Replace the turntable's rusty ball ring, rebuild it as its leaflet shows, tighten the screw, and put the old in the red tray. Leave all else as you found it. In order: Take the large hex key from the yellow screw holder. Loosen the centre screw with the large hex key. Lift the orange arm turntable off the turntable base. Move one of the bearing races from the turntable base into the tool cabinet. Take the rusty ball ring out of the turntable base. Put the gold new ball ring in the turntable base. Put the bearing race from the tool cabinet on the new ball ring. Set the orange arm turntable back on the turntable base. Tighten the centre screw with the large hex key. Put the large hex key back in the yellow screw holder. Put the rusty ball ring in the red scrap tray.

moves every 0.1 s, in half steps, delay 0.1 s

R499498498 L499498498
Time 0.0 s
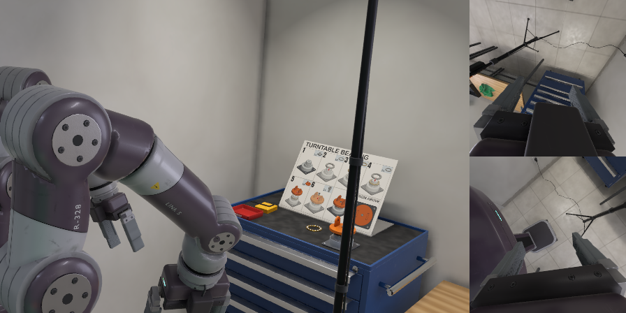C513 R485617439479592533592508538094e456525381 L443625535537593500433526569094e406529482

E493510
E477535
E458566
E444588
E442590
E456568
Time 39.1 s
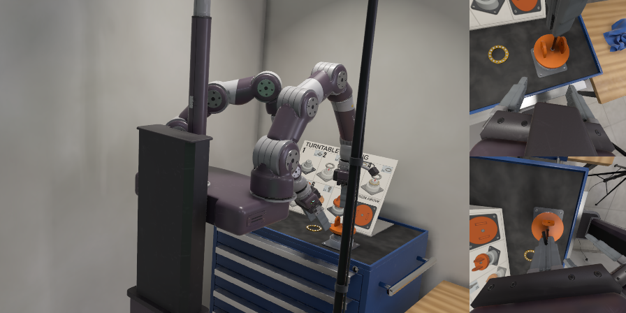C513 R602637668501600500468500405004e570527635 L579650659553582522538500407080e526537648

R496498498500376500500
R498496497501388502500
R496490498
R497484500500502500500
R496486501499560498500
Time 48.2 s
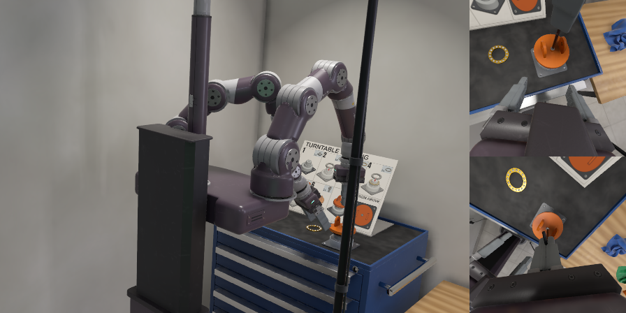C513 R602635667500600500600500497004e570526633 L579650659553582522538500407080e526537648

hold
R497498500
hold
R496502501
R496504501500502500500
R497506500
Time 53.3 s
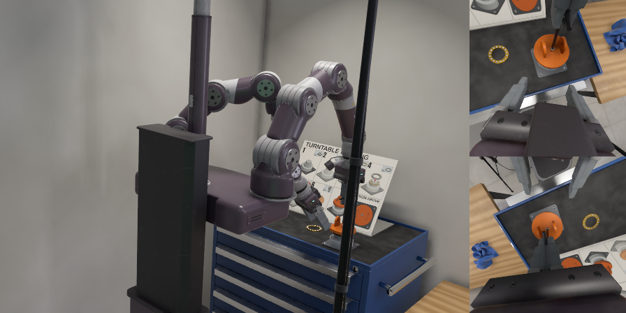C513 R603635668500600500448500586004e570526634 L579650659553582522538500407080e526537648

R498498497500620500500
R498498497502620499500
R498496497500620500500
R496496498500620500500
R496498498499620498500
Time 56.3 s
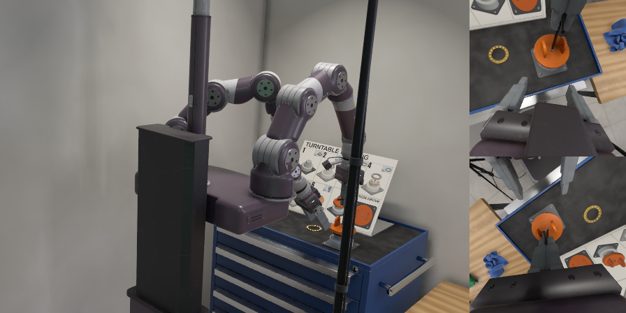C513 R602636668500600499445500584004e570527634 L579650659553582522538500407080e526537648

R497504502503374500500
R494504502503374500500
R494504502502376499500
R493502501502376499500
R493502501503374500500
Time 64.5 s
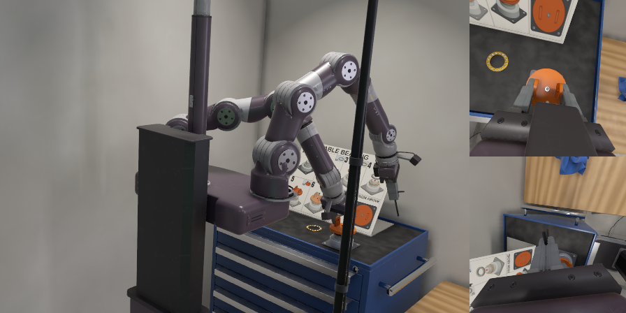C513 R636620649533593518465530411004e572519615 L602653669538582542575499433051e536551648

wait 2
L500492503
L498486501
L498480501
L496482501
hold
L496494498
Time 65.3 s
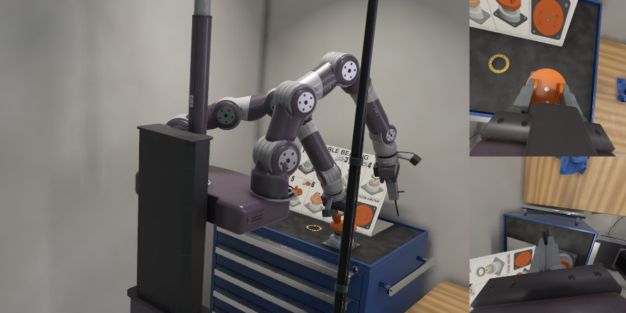C513 R636621649533593518465530411004e572519615 L602650669538582543575499433052e536549648

hold
hold
L496498501500500500510
hold
hold
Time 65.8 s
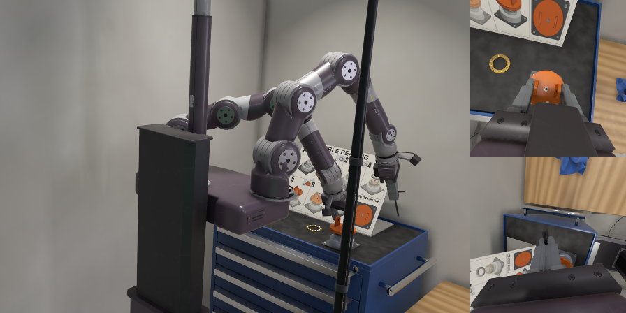C513 R636620649533593518465530411004e572519615 L602650669538582543575500433061e536549648

L497498500
hold
L498504501
L498510501
L498514501
L498512501501500502500
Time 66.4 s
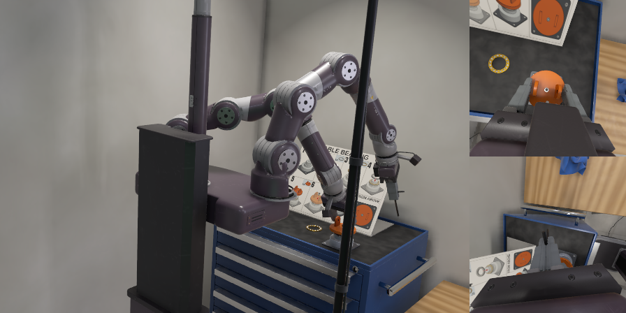C513 R636620649533593518465530411004e572519615 L602651669538582543575500434061e536550648

L496508501
hold
L497498500
L497496500499500498460
L497498500499500498460
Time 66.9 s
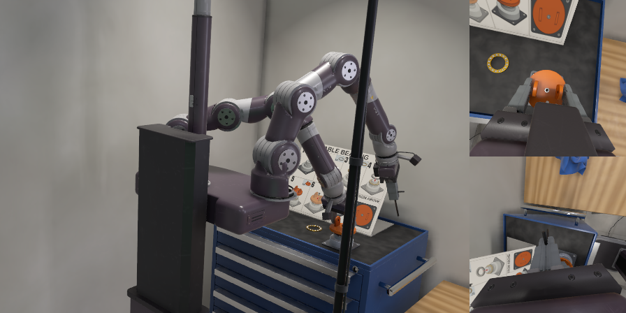C513 R636620649533593518465530411004e572519615 L602653669538582543575501433061e537551648

L496498501500500500460
L497498500500500500490
L497498500500500500490
L497498500500500500490
hold
hold
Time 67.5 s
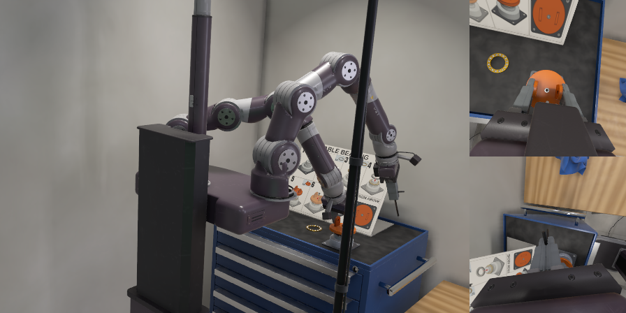C513 R636620649533593518465530411004e572519615 L602653669538582543575500434051e537551648

L497490500
L497480500
L496470501
L493466503
L480470516
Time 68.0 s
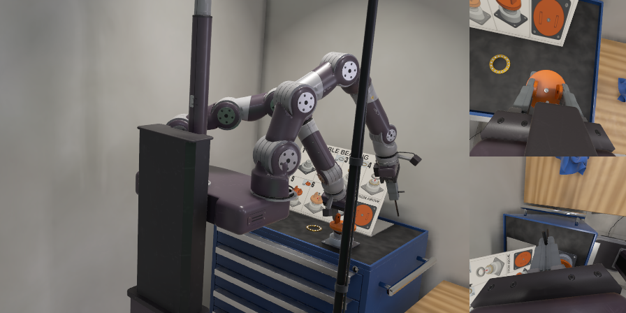C513 R636621649533593518465530411004e572519615 L602650670537582543575500433051e536549649

L464474532502500499500
L442490552
L430498569
L423504577
L422502578
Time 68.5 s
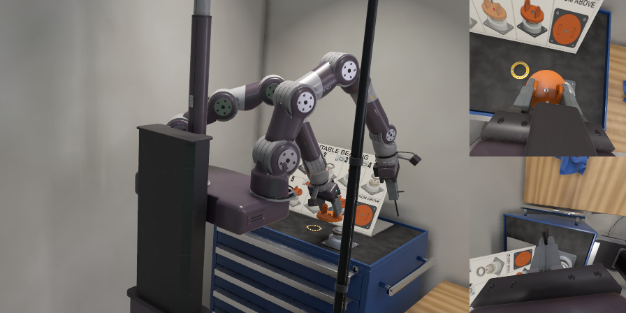C513 R636620649533593518465530411004e572519615 L590646682538582543574500433051e532540655

L420504577
L422502575
L422502575502500499500
L422504575
L428514570
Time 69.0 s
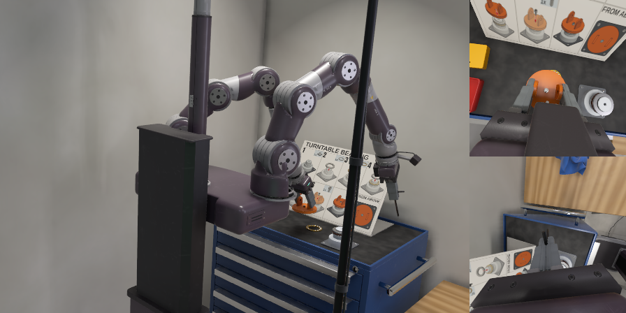C513 R636620649533593518465530411004e572519615 L571647702539582543574500433051e524535669

L439526559
L463544537
L483560517
L494564502
L499558498
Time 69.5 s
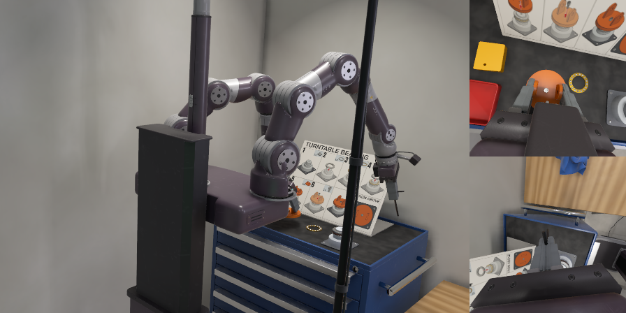C513 R636620649533593518465530411004e572519615 L560658712538582543575500433051e522542681

L498542497
L497528500500500500520
L497512500
hold
hold
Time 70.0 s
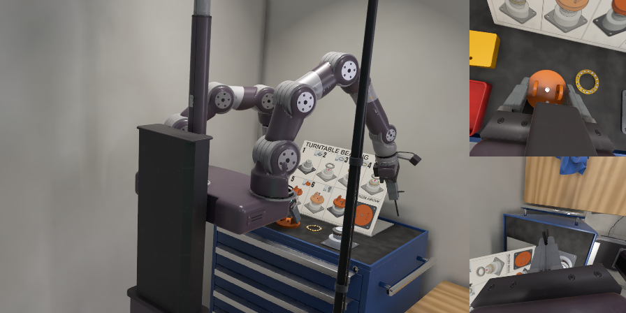C513 R636620649533593518465530411004e572519615 L560667712538582543575500433071e526551682

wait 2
L497488500
L497474500
L497452500
L499436498500500500512
L507434489500502500500
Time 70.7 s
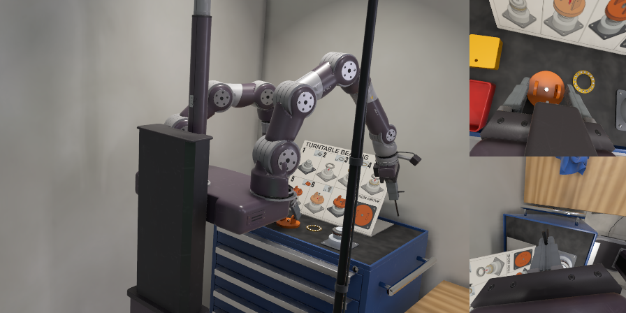C513 R636621649533593518465530411004e572519615 L560662712538582543574500433071e524546681

L520442477500504500500
L542466453500510500500
L562486433500516500500
L572498420498518501500
L575498417498518501500
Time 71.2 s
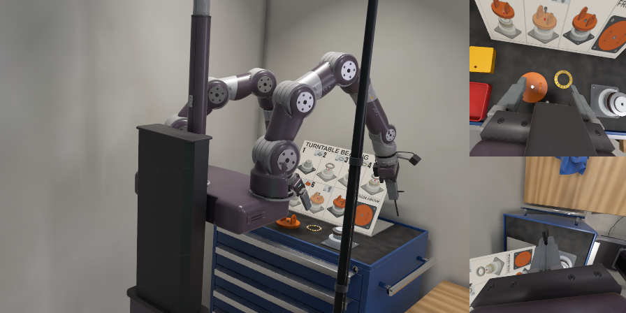C513 R636620649533593518465530411004e572519615 L569650703541582540570500428083e523537673

L572498417499520498500
L572498417499520498500
L572496420499520498500
L570496421499520498500
L567498426500518497500
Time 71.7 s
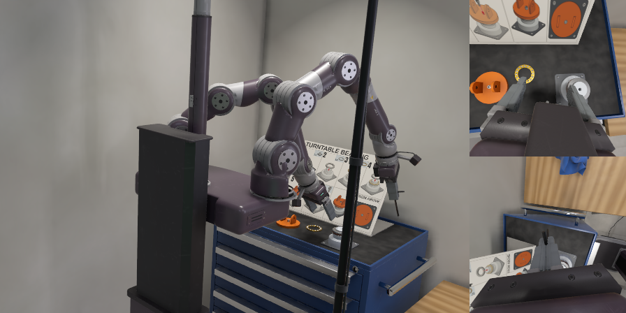C513 R636620649533593518465530411004e572519615 L588650682547582533557500418083e530541661

L558498435500516497500
L537502457
L520506477499506498500
hold
hold
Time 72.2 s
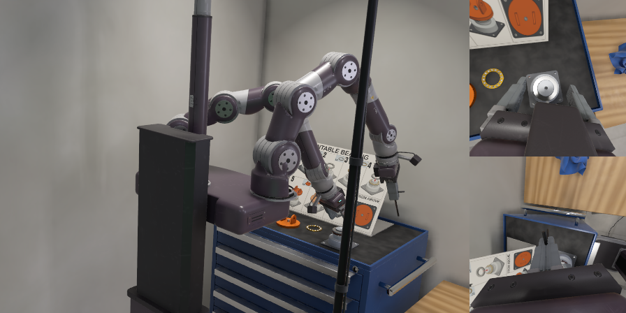C513 R636620649533593518465530411004e572519615 L601651668550582528548500412083e534546653

L497498500500500500500
hold
hold
L497504502500500500490
L498512507
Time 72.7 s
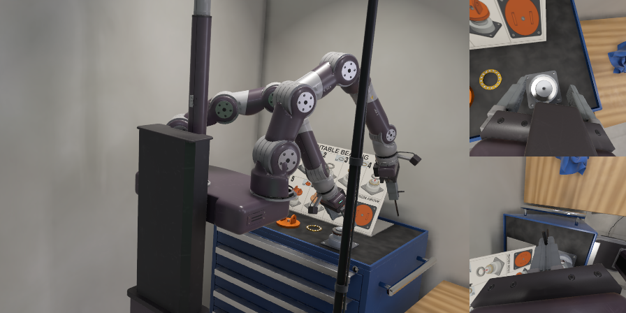C513 R636620649533593518465530411004e572519615 L602652668551582527547500412083e534546653

L499520508
L499522508
L498518504
L497514502
L497506500
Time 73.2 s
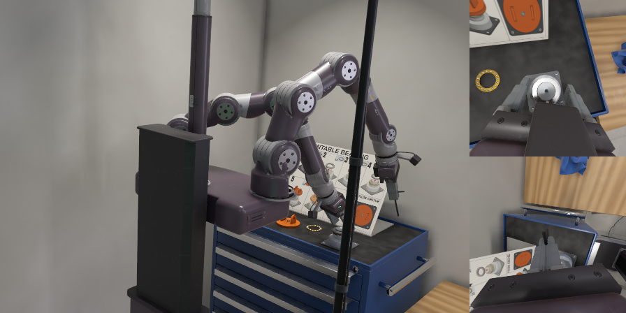C513 R636620649533593518465530411004e572519615 L602656670550582527547500412073e536550654

hold
hold
L497498500500500500479
hold
hold
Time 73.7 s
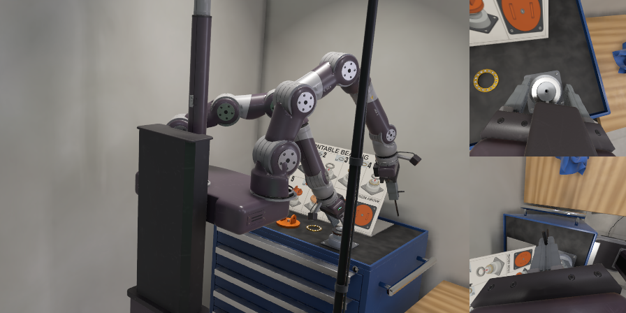C513 R636620649533593518465530411004e572519615 L602658670550582527547500412058e536551654

hold
hold
L496498501499500498493
L496498501499500498504
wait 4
L497488500
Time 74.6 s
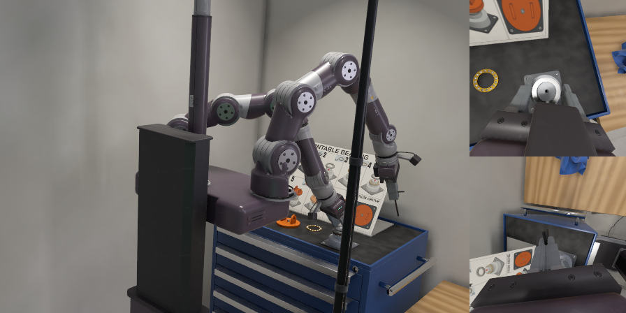C513 R636620649533593518465530411004e572519615 L602658670551582527547500412058e536551655

L494480499
L488472502502502499500
L478472505501508502500
L450482514501518502500
L422496524500528500500
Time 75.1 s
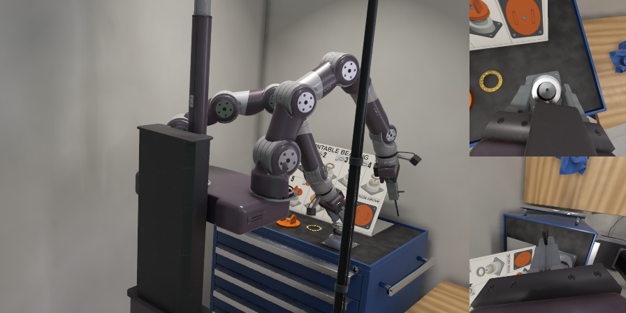C513 R636620649533593518465530411004e572519615 L600653670551582526545500411058e534546655

L403506529500536500500
L402516527500536500500
L427538517500526500500
L458558508498514501500
L484566503
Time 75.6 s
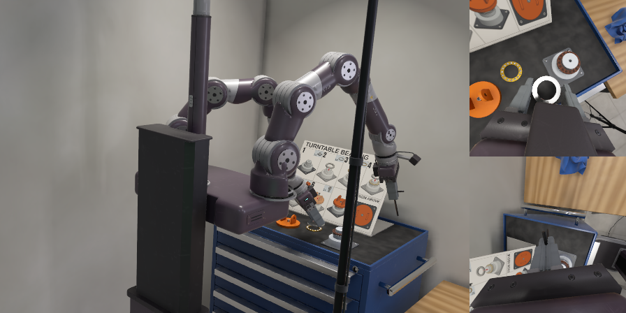C513 R636620649533593518465530411004e572519615 L579656676557582511519500402058e525543666

L494562499500502500500
L497546500
L496526501502500499514
L496510501
hold
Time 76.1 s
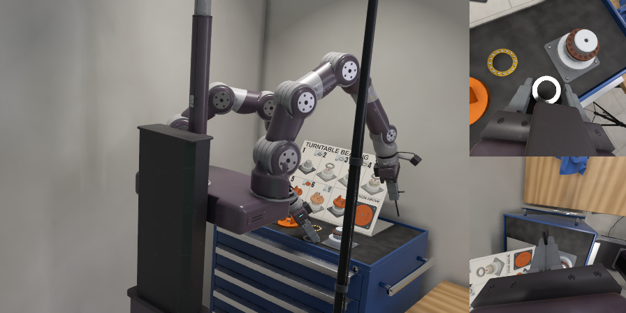C513 R636621649533593518465530411004e572519615 L578670677556582510517500401072e529555668

hold
hold
hold
hold
hold
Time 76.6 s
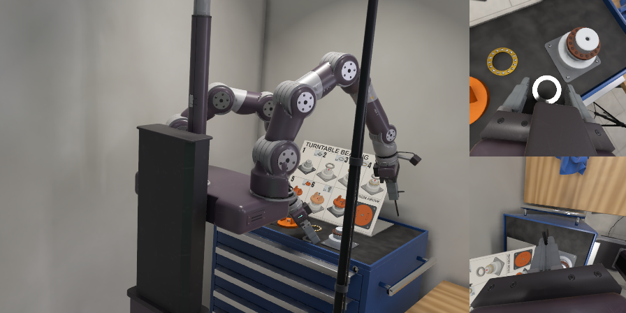C513 R636620649533593518465530411004e572519615 L578670677557582510517500401072e529555668

L497488500
L497472500
L499450498
L499436498500500500512
L503430498500498500500
L516436495500492500500
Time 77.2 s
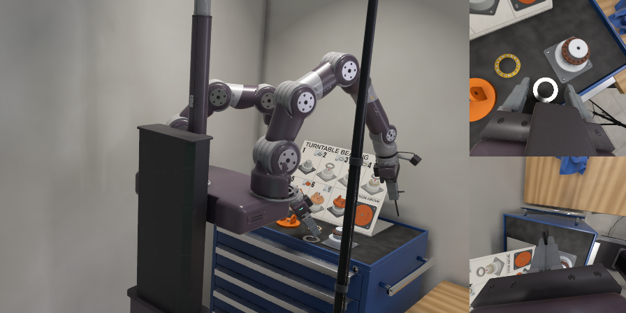C513 R636621649533593518465530411004e572519615 L578662676557582510517501401072e526547667

L547458485500480500500
L577480474500468500500
L585494468498464501500
L575498468500468500500
L554498478500476500500
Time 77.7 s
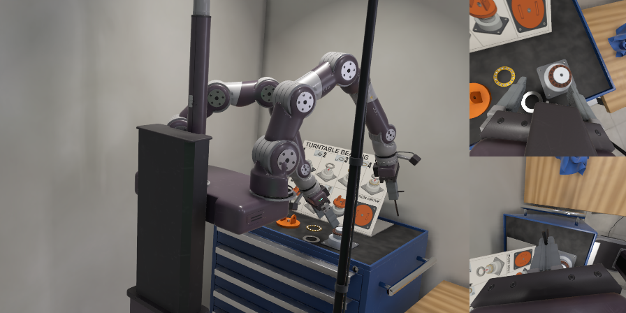C513 R636620649533593518465530411004e572519615 L592653672553582521536500407084e529543658

L532498485500486497500
L512496493500494497500
hold
L497498500
hold
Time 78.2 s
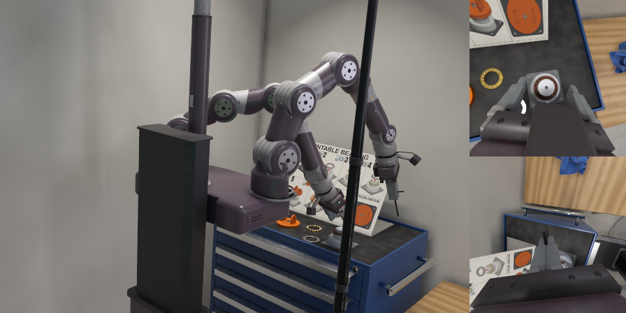C513 R636620649533593518465530411004e572519615 L600653669551582527547500412084e534546654

L498500501500500500490
L500506503
L502512503
L504520505
L505522503
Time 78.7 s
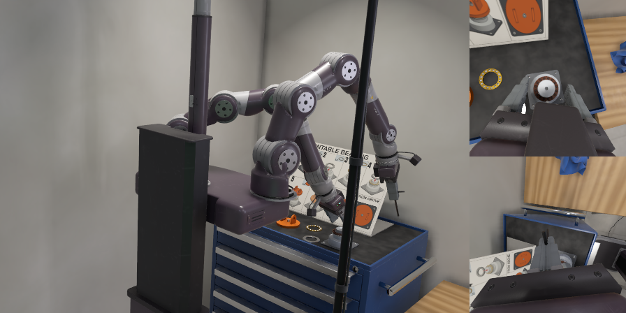C513 R636620649533593518465530411004e572519615 L601654669551582527547500412074e534548654

L502522503
L500514500
L497508500
hold
L496498501
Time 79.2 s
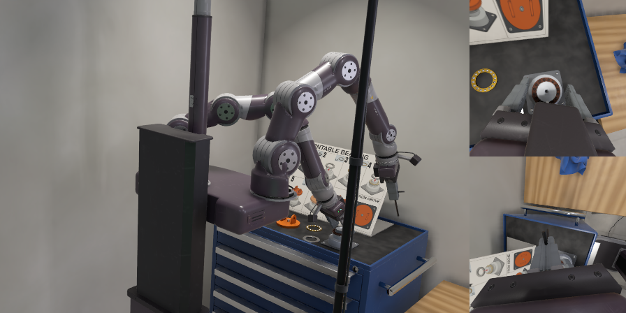C513 R636620649533593518465530411004e572519615 L602659670551582527547500412074e536553654

L496496501500500500478
hold
hold
hold
hold
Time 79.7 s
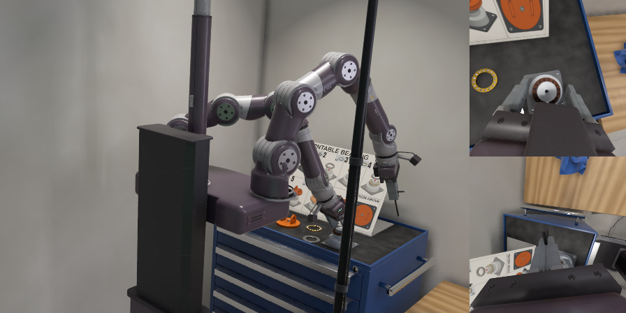C513 R636620649533593518465530411004e572519615 L602659670550582527547500412074e536553654

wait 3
L497498500
hold
hold
L497488500
L497478500
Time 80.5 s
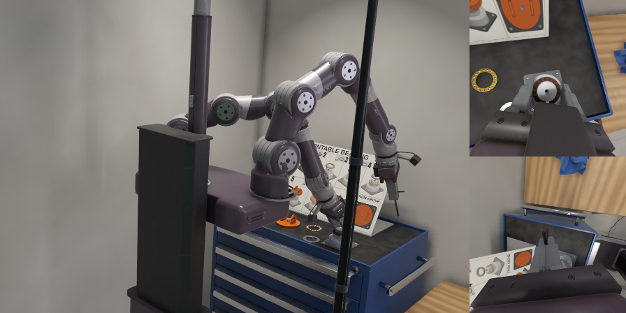C513 R636620649533593518465530411004e572519615 L602659670550582527547500412056e536553654

L496470501
L492468509
L478476536500498500500
L460488565500496500500
L449496587500494500500
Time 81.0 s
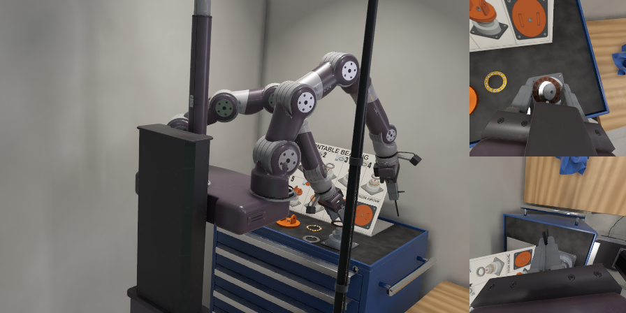C513 R636620648533593518465530411004e572519615 L600653674550582528548500412056e534547656

L441500599500492500500
L439500603500492500500
L439500603500492500500
L439500600500492500500
L439500600500492500500
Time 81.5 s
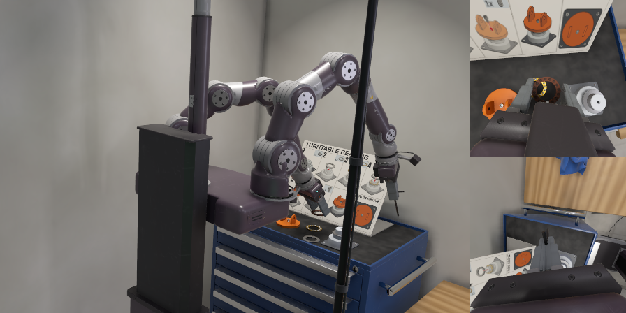C513 R636620649533593518465530411004e572519615 L585653700549582530553499415056e527544672

L440500602500492500500
L439502603501492502500
L439502603503492500500
L441506596502494499500
L456526573500494500500
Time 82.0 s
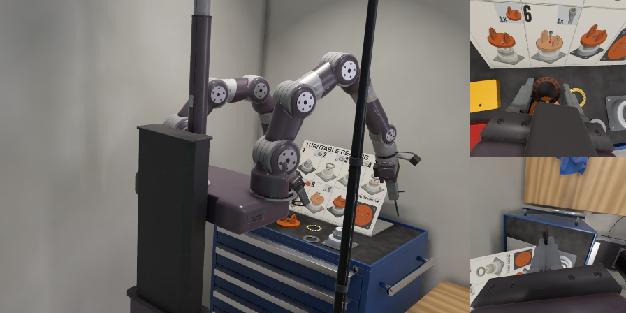C513 R636620649533593518465530411004e572519615 L570654727547582533558499419056e517544689

L471550547
L486566521
L494566505
L498550497
L499530496502500499516
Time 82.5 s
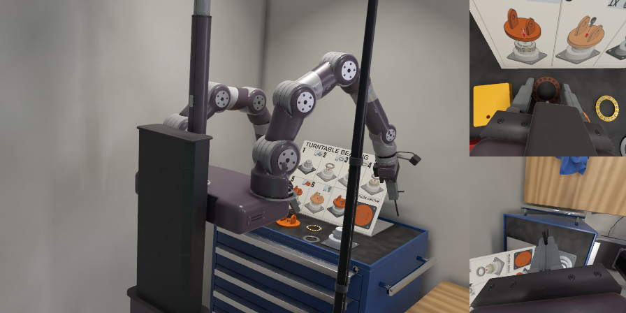C513 R636620649533593518465530411004e572519615 L565668736546582534560499420056e516555699

L499512496
hold
hold
hold
hold
L499490498
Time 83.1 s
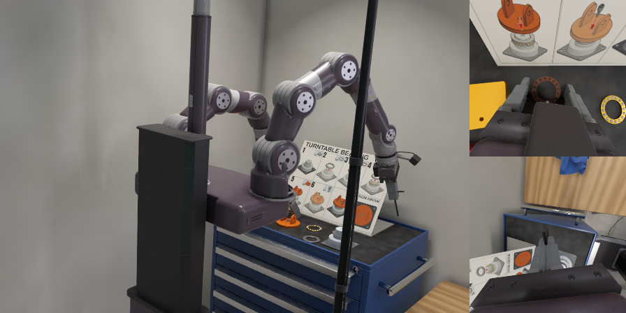C513 R636620649533593518465530411004e572519615 L565671735546582534560500420072e517559699

L499476498
L499456498
L499440498500500500506
L504438486500504500500
L515446470500508500500
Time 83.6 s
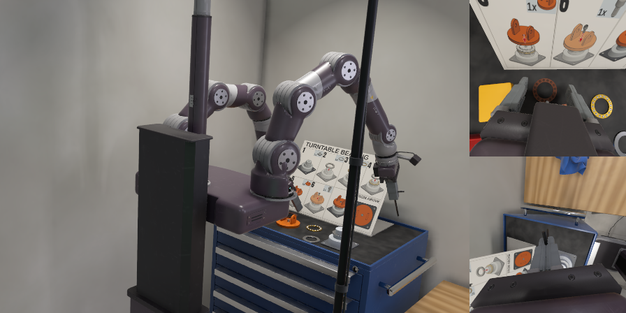C513 R636620649533593518465530411004e572519615 L565661735546582534560500420078e515552697

L531468442500514500500
L542488418500520500500
L547498406500522500500
L547498406500524500500
L546502410499524498500
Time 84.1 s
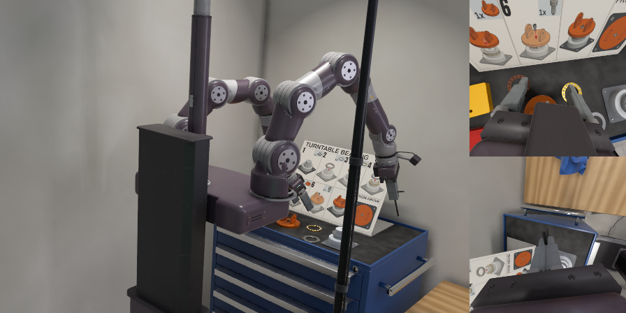C513 R636620649533593518465530411004e572519615 L575656717550582527547500412078e518546688

L541508416499522498500
L528524442499514498500
L515536468499508498500
L503536488
L498526497
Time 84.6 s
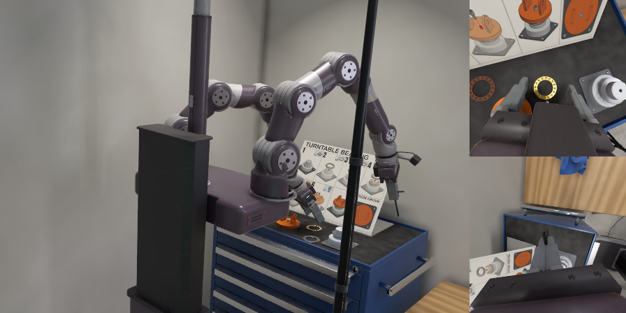C513 R636620649533593518465530411004e572519615 L583661702554582520535500406078e524550680

L496514501
hold
hold
hold
L501504502502500499496
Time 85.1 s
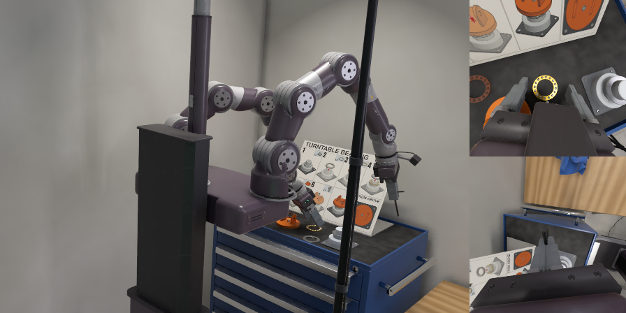C513 R636620649533593518465530411004e572519615 L583664702554582520535499406078e525553680

L504512505
L505518503
L504522505
L502518503
L498514501
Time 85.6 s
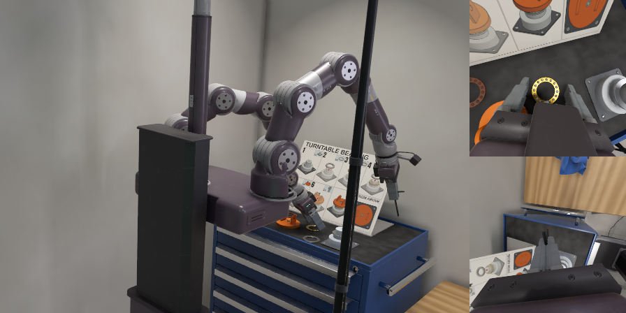C513 R636620649533593518465530411004e572519615 L585669703554582520535500406074e527557681

hold
hold
L497498500
L497500500500502500478
hold
L497498500500500500500
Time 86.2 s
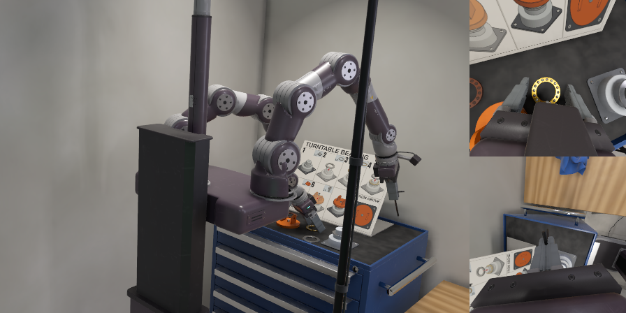C513 R636620649533593518465530411004e572519615 L585670703555581520534500406068e527559681

hold
hold
hold
L497486500
L497474500
L497458500
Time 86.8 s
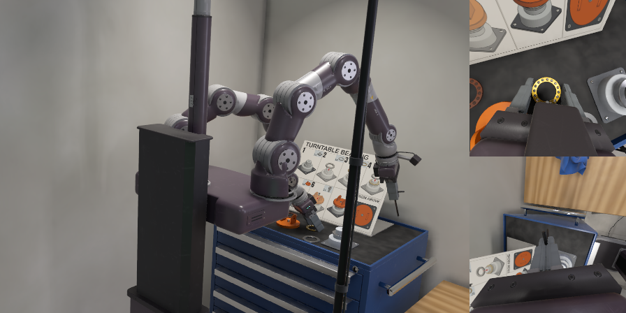C513 R636620649533593518465530411004e572519615 L585669703555581520534500406057e527559681

L497444500
Re501504502 L497438500e490446498
L499440496
L508452478500498500500
L522468457500494500500
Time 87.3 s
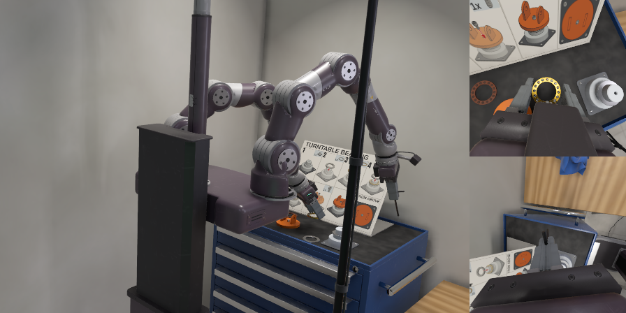C513 R636620649533593518465530411004e572519615 L585656703555581520534500406057e524547680

L535484431500492500500
L542494415500490500500
L544498408500490500500
L544498408500490500500
L539498415499490498500
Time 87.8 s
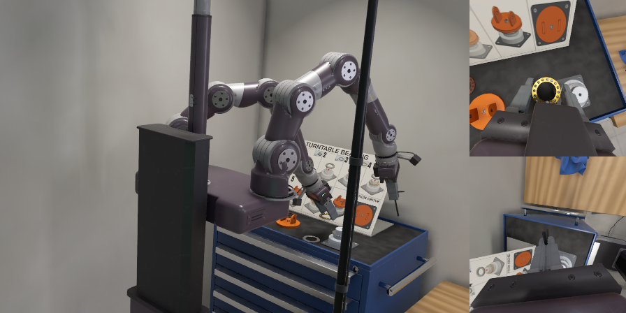C513 R636620649533593518465530411004e572519615 L594652685553582524541500409057e530545666

L534498427499492498500
L521504453499494498500
L507508479
L501506494
L497502500500500500500
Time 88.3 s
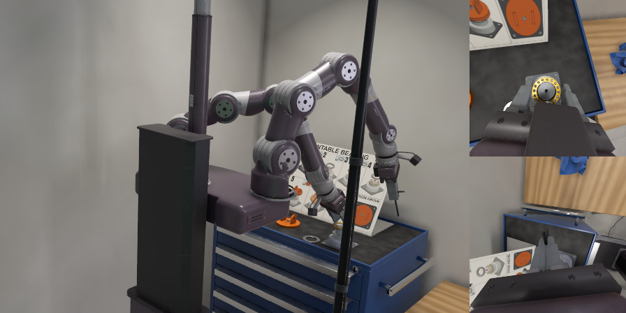C513 R636620649533593518465530411004e572519615 L602654670551581527547500412057e535548654

hold
hold
L496504498
L496510501
L496516501
